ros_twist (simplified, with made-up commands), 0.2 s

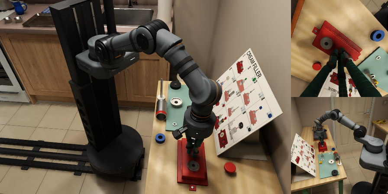R 671 -103 917, 0 0 -100, -91 -41 0, 11. Base. Camera 863 -567 1615, -51 55 -66, 75 66 -2

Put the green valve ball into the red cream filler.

twist: {linear: {x: -0.001, y: 0.000, z: -0.009}, angular: {x: 0.00, y: 0.00, z: 0.00}}
gripper: {position: 0.018}
cmd_vel: {linear: {x: 0.000, y: 0.000}, angular: {z: 0.00}}
